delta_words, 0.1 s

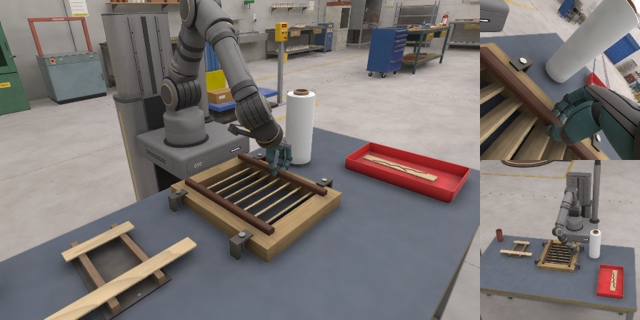R 89 372 693, -1 100 1, 73 0 69, 12, tips 12 25 104, 20 49 105, 5 50 104. Base. Camera 420, -1 44 90, 100 3 0

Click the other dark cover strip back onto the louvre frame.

R up 2 away 1 tipaway 0 close 12t501510497i499496499m500496499 B500500500
